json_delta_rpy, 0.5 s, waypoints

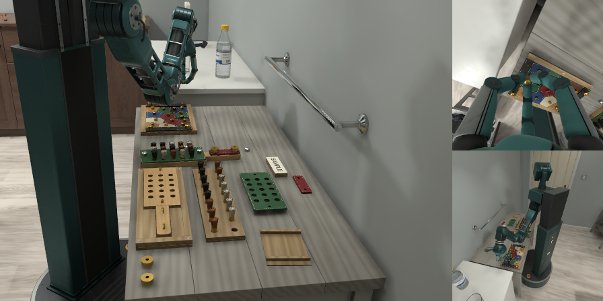R -21 462 116, 0 1 -100, 56 -83 -1, 11, tips 0 -13 152, 12 7 152, -13 8 152. Base. Camera 821 -853 576, -40 81 -43, 89 46 5

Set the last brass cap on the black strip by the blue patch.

{"arm": {"position": {"x": -0.2, "y": -3.3, "z": -45.6}, "grip": 0.00, "thumb": {"thumb_x": 0.0, "thumb_y": 6.1, "thumb_z": -3.0}, "index": {"index_x": -8.9, "index_y": -4.0, "index_z": -4.7}, "middle": {"middle_x": 8.1, "middle_y": -5.1, "middle_z": -4.3}}}
